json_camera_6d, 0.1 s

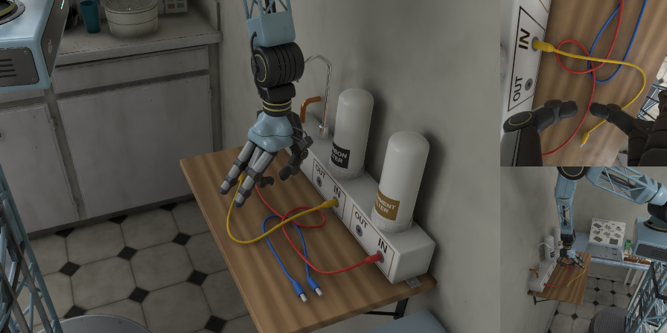R 61 32 1124, 2 85 53, -82 32 -48, 19, tips 0 -22 158, 30 124 157, 0 20 160, -30 122 159. Camera 1649, 0 -80 -60
{"arm": {"position": [0.061, 0.032, 1.124], "rotation": [0.578, 0.422, -0.699, -0.816, 0.324, -0.479], "gripper": 0.019, "thumb": [0.000, -0.022, 0.158], "index": [0.030, 0.124, 0.157], "middle": [0.000, 0.020, 0.160], "ring": [-0.030, 0.122, 0.159]}}

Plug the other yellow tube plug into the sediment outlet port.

{"arm": {"position": [0.053, 0.028, 1.130], "rotation": [0.710, 0.326, -0.624, -0.701, 0.410, -0.584], "gripper": 0.019, "thumb": [0.000, -0.022, 0.158], "index": [0.030, 0.124, 0.157], "middle": [0.000, 0.020, 0.160], "ring": [-0.030, 0.125, 0.156]}}
